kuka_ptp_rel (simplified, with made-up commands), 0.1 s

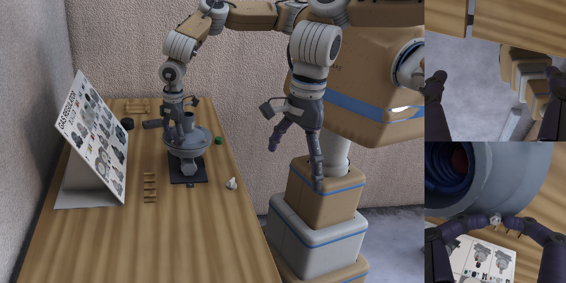R joints 96 8 -114 61 -72 16 46, 480 -182 121, -1 0 -100, -13 99 0, 18, tips 0 -18 130, 0 17 131. L joints 137 31 -127 99 -75 36 -120, 398 295 321, 0 0 -100, 0 -100 0, 126, tips 0 75 146, 0 -74 147. Torso joints 548. Base. Camera 810 786 714, -38 -78 -49, -91 40 5

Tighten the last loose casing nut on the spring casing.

R: PTP_REL {A1 0.58, A2 0.13, A3 0.27, A4 0.33, A5 -0.52, A6 0.24, A7 0.06}
R: GRIP(16.5)
